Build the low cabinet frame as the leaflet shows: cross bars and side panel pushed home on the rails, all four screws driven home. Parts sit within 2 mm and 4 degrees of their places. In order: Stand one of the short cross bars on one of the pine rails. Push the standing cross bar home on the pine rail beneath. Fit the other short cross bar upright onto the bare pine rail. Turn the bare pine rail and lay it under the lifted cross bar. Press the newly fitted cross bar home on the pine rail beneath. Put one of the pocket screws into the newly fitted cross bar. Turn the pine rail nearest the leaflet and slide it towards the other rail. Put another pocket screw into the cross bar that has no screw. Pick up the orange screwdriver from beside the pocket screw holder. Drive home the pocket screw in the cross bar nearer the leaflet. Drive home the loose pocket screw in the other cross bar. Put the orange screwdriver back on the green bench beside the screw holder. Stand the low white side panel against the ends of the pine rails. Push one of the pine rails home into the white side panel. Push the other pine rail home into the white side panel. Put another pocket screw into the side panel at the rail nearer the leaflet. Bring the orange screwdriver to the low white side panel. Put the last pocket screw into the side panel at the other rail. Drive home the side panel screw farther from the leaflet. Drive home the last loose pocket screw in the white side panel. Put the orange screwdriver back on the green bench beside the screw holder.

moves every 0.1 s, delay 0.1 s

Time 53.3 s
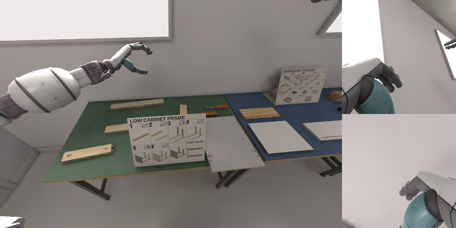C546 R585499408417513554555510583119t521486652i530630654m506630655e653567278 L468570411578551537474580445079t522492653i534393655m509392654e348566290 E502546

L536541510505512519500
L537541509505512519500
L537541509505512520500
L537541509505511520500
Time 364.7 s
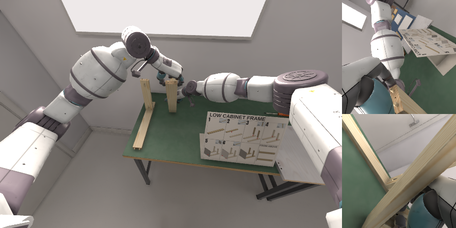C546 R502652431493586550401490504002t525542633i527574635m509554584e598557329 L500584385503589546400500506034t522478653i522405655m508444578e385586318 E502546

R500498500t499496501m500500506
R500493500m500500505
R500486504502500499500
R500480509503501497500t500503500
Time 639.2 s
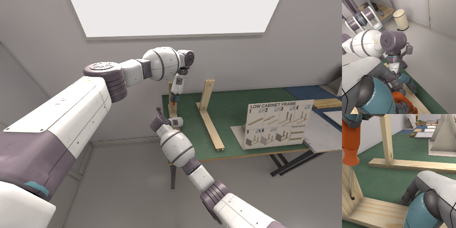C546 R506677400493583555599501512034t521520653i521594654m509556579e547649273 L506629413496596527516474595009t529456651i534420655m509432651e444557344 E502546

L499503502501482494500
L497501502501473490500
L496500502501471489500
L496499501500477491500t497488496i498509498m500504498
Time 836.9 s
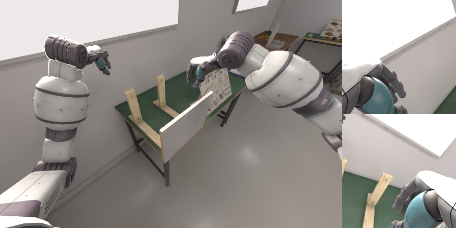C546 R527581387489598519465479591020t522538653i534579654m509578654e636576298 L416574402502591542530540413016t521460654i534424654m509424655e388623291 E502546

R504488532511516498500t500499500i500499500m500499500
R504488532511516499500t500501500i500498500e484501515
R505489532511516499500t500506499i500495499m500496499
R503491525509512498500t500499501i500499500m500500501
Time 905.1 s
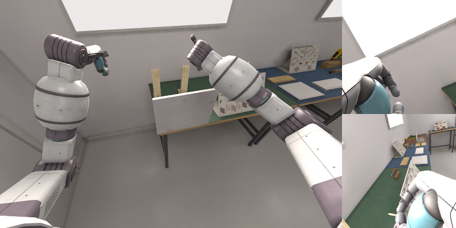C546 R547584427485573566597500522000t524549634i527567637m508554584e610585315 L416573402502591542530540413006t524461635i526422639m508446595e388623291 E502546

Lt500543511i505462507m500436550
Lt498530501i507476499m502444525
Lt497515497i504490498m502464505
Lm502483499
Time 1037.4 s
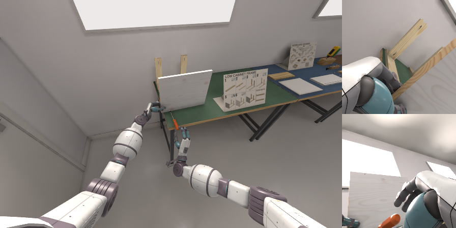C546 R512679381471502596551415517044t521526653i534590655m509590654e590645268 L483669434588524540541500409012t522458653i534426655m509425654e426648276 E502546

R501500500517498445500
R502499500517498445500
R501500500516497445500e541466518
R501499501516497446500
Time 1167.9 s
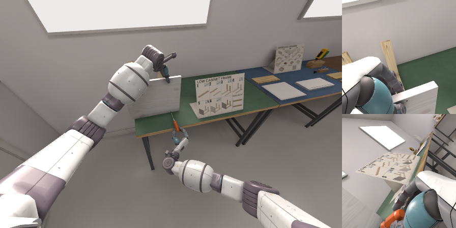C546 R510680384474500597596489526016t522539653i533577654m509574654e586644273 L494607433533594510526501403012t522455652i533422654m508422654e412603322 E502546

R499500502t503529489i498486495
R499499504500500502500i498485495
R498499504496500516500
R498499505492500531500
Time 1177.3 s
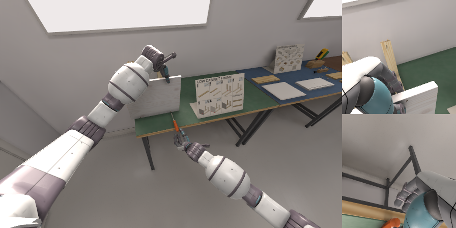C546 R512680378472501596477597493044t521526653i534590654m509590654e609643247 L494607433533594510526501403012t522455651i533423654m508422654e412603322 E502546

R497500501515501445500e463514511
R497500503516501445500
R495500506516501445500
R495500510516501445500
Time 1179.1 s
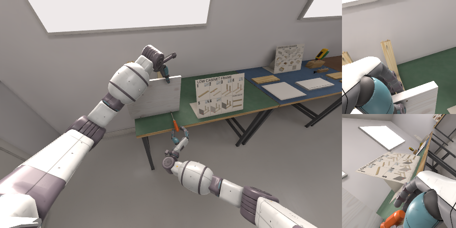C546 R510679385474500597596489526039t521529653i534589654m509589654e583647268 L494607433533594510526501403012t522455651i533423654m508422654e412603322 E502546

Rt500503500i500497500m500497500
Rt499502501i500497501m500496501
hold
Rt500504500i500495500m500495500
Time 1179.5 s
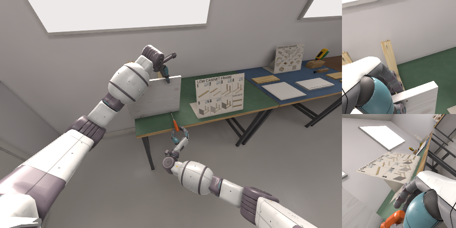C546 R510679385474500597596490526032t522533653i534585654m509585654e583647268 L494607433533594510526501403012t522455651i533423654m508422654e412603322 E502546

Rt500505500i500494500m500494500
Rt500505500i500494500
Rt500505500i500495500m500495500
Rt500505500i500494500m500494500
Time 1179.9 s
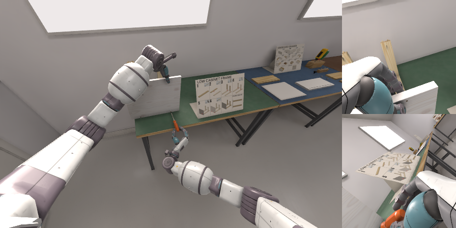C546 R510679385474500597596490526020t521538654i534579655m509579655e583647268 L494607433533594510526501403012t522455651i533423654m508422654e412603322 E502546

Rt500500499i500499500
Rt500505499i500497499m500498499
Rt502517495i499492497m500495497
Rt503528491i498487496m499490495
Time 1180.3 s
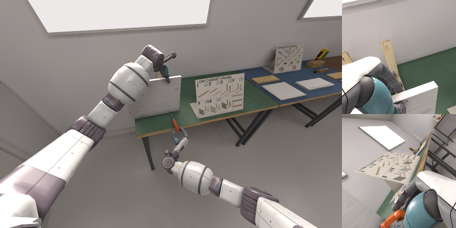C546 R510679385474500597596490526017t521538654i534577655m509575655e584647268 L494607433533594510526501403012t522455651i533423654m508422654e412603322 E502546

R500500501t503523492i498489496m499491496
R500500503i498488496m499491496
R499500504498500508500
R498500504494500522500t503523492i498487496m500490496
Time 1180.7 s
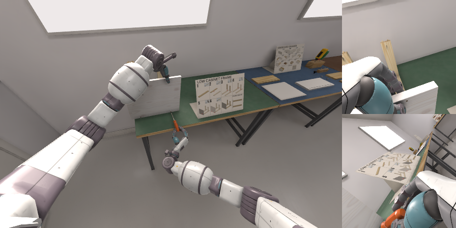C546 R510679385474500597596489526013t521542653i534577655m508574654e583647268 L494607433533594510526501403012t522455651i533423654m508422654e412603322 E502546

R497499504491500534500t503526491i497486495m500489495
R498500504489501539500t505528490i497485495m499487494
R498501504489501540500t508530489i497485495m499485493
R498501504488500541500m499483493
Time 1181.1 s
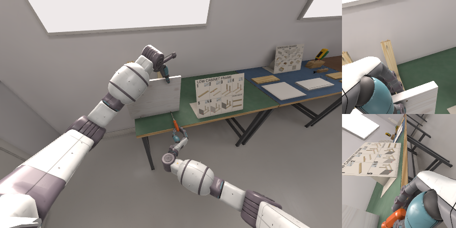C546 R510679386475500597593529524013t516542652i535575654m509577654e584649264 L494607434533594510526501403012t522455651i533423654m508422654e412603322 E502546

R497502504488500541500t513529490
R497502503488500541500 Lt500480493m500513495
R496503503489500540500t517528490i496489496m499482492
R497503503489500541500t518529490i496492497
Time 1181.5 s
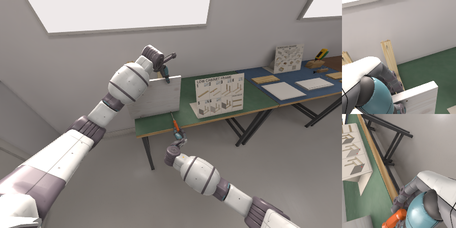C546 R510678386476501597563576515010t512543652i535570653m509577655e587650258 L494607434533594510526501403012t521455651i533423654m508422654e412603323 E502546

R497504503489499541500t519529489m498481491
R497504503489499541500
R498503503489499541500t521530489
R497502503489500541500
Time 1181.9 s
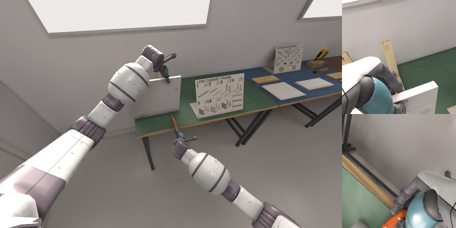C546 R509678386476501597515599503009t512543652i534568653m508576654e593649254 L494607434533594510526501403012t521455652i533423654m509422654e412603323 E502546

R498501503489500541500t522531488
R498500503490499541500e524489498
R501499504492499533500
R500499504496499518500t521530488
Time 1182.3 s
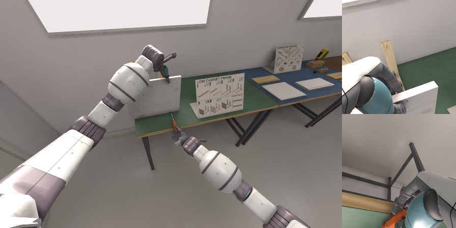C546 R509678386475502597461591488009t514543652i534569653m508576654e602646250 L494607434533594510526501403012t521455652i533423654m509422654e412603322 E502546

R500500504499499506500
R498500503500499502500
hold
Ri497490496
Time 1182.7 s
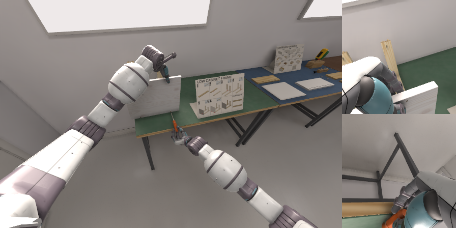C546 R509678386475502597447584485010t519543653i534571653m508576654e605645250 L494607434533594510526501403012t521455652i533423654m509422654e412603322 E502546

hold
hold
R499502504497500514500
R499502504494500527500
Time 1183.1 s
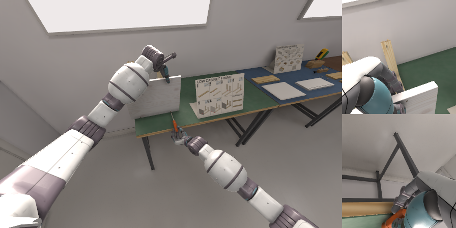C546 R509678386474502597447583484010t521543653i535571653m508576654e605644251 L494607434533594510526501403012t521455652i533423654m509422654e412603322 E502546

R500502505493500532500
R499502505493500531500
R499501506494500528500
R501501506495500524500
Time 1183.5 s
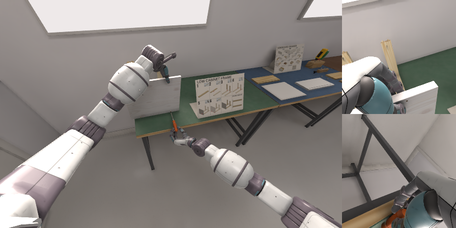C546 R508679386475501597418553478010t521543653i535572653m508576654e614637256 L494607434533594510526501403012t521455652i533423654m509422654e412603322 E502546

R502500507495500521500e526449555
R502500506495500521500e515459547
R499500505494499526500e504470539
R499501505493500532500e495482530
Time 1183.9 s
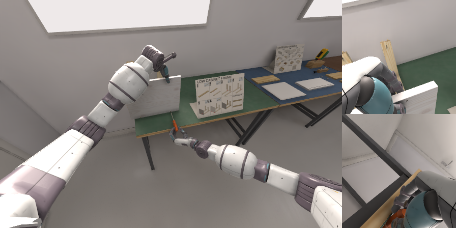C546 R509679386475500597406525476010t522543653i535572653m508576654e625621272 L494607434533594510526501403012t521455652i533423654m509422654e412603322 E502546

R498501505491500535500e488495521
R498501504492501533500e484505513
R499501504495501522500e488507507
Re492505504
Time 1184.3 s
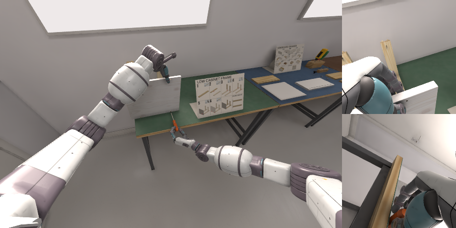C546 R509680386475500597405481476010t522543653i535572653m508576654e622617280 L494607434533594510526501403012t521455652i533423654m509422654e412603322 E502546

hold
hold
R500500505496500514500
R499500505493500527500t512529488i496489496m500481491
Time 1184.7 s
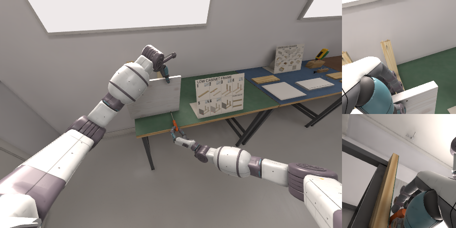C546 R509680386475500597406477476010t522543653i535572653m508576654e621618281 L494607434533594510526501403012t521455652i533423654m509422654e412603322 E502546

R499501505491500535500
R499501504491501536500
R499501504491501536500e469523498
R498501504491502535500m500482491e468523498
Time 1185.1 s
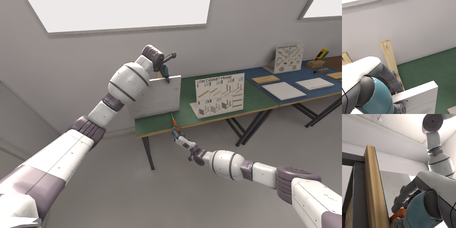C546 R509680386474500597427435481011t522543653i534572653m508576654e613625280 L494607434533594510526501403012t521455652i533423654m509422654e412603322 E502546

R498500504491502535500e467523496
R498501504491502536500e467524493 Lt501480493
R498500504491501536500e467523493
R498501503491501533500e470520492
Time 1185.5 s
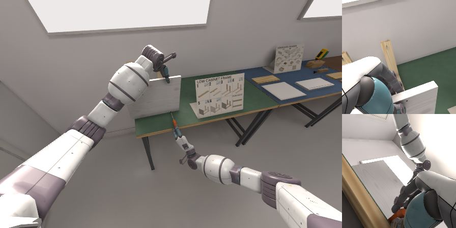C546 R509680386474500597465407491011t522543653i534572653m507576654e602633279 L494607434533594510526501403012t522455652i533423654m509422654e412603322 E502546

R498500504494502522500
Rt503528489i496485495
Rt498527490m501487494
hold
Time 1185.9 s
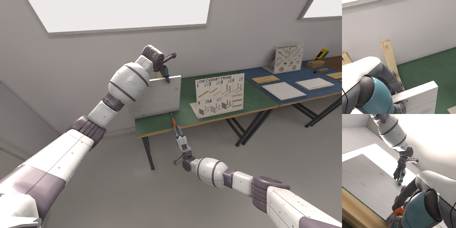C546 R508680386475500597489401497009t534544652i534576654m507571652e594639276 L494607434533594510526501403012t522455652i533422654m509422654e412603322 E502546

Rt494526490i497482494m500489494
R500501503498500508500
R500502504495500520500t492526490
R499502504493500530500
R498502504492500534500t492526490e473515493
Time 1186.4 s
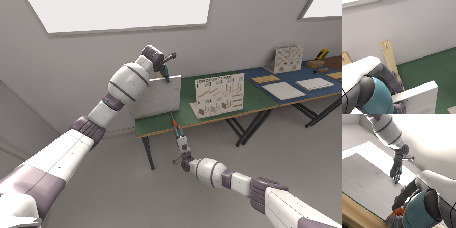C546 R509680386475500597501400500009t533545653i534576655m507571653e592640275 L494607434533594510526501403012t522455652i533422654m509422654e412603322 E502546

R499502504492501535500e475513493
R499502504491501535500t492526489i496483494e477512491
R498502503491501534500e479511489
R498502502491501534500
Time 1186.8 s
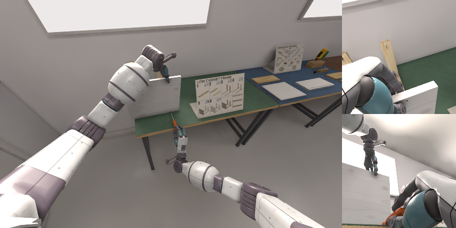C546 R509680386474498597546412511010t530544653i534576655m507573653e583646271 L494607434533594510526501403012t522455652i533422654m509422654e412603322 E502546

R497502502491501534500t492526489
R498502502491501535500e487509487
R498502502492500528500
R499503503495500515500t497525490i497485495m501482492
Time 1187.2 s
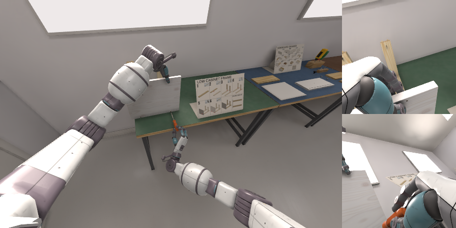C546 R508680387475498597580444519011t523544653i534575654m507576654e577650266 L494607434533594510526501403012t522455652i533422654m509422654e412603323 E502546

hold
hold
hold
R500503503496499513500t500525490m500482492
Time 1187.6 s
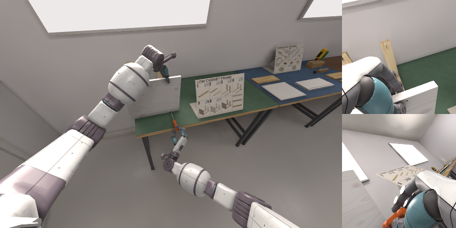C546 R508679387476498597587455520011t521544652i535574654m508578654e576650265 L494607434533594510526501403012t522455652i533422654m509422654e412603323 E502546

R500501503492499526500
R500500503489499534500e501505486
R500500503489499535500
R501501503489499535500t507526491i497489496m500479492
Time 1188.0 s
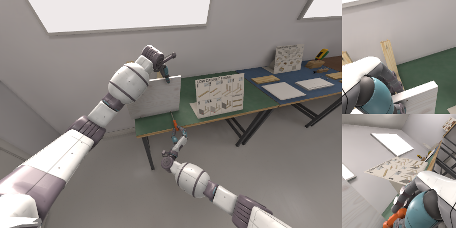C546 R508678387476499597596483523011t516544652i534572654m508579654e576652261 L494607434533594510526501403012t522455652i533422654m509422654e412603323 E502546

R501501502489499535500t510526491i497491497m499478491e503504485
R500502502490499535500t513526491i497493497m499479492
R499503502490499536500t514526490m498480492
R499504502490499536500t515527490m498479491e504504487
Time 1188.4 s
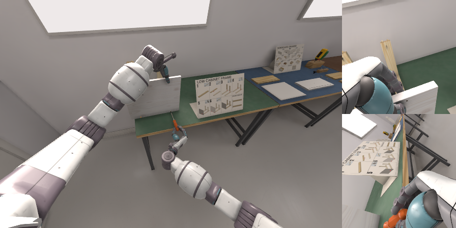C546 R509677387475501597592530523010t512544652i534568653m510580655e577654255 L494607434533594510526501403012t522455652i533422654m509422654e412603323 E502546

R499504502491499534500e506502490
R498504502494499522500t517527490m498478490
R498504502497499510500
hold
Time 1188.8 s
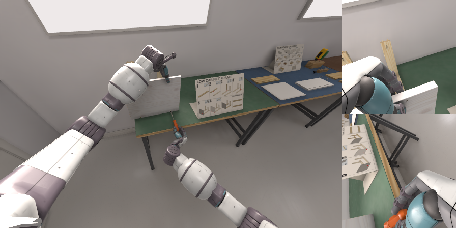C546 R509677387475501597572567518010t512543652i534569653m509579654e578655250 L494607434533594510526501403012t522455652i533422654m509422654e412603323 E502546

Rt517528490m498477490
hold
R497503502500500500500
R497502502503500489500t515528489i497490496
